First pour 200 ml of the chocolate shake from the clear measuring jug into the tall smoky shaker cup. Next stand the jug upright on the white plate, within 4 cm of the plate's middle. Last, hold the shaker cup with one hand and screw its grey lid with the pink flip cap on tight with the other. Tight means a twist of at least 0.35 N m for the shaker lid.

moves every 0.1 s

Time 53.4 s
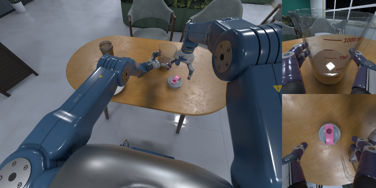C557 R559625372500600500422500563116t500433645i512566646m488566646e554536292 L546636417576510564564500423106t500563646i512439647m488441647e479574320

hold
hold
L500494495
L499490495
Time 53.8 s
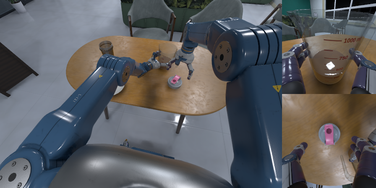C557 R559626372500600500422500563116t500433645i512566646m488566646e554536292 L546636416576510564564500423106t500563646i512439647m488441647e480574320

L494483494500501499500
L487478492499502499500
L474476488499503499500
L463480484498504498500
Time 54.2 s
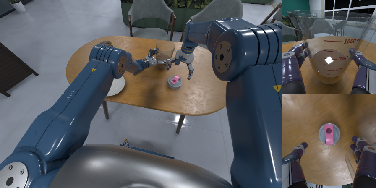C557 R559626372500600500422500563116t500433645i512566646m488566646e554536292 L539629414578510562562498422106t500563646i512439647m488441647e477565321

L452485482498504497500
L447489481497505497500
L445490481497505497500
R499499496 L443490481497505497500
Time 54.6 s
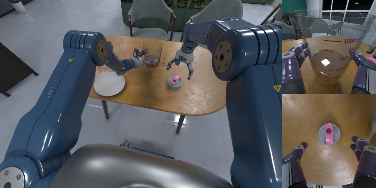C557 R559626372500600499422500563116t500433645i512566646m488566646e554536292 L518625407582509557558492419106t500563646i512439647m488441647e463554322

L443490481497505497500
L444491481497506497500
L443491480497506497500
L442491480497505497500
